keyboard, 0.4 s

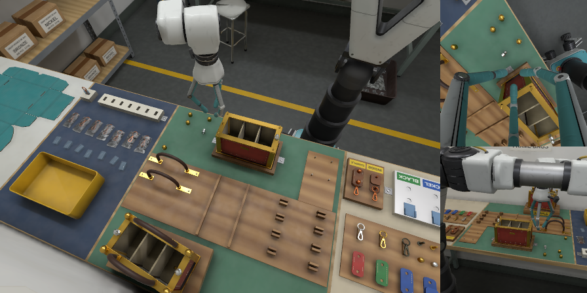R -47 605 506, 0 100 0, 100 0 5, 28, tips 0 -20 199, 17 10 199, -18 11 199. Base. Camera 740, -3 86 52, 100 4 0

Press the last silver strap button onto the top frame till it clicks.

> a27 f69 w15 q6
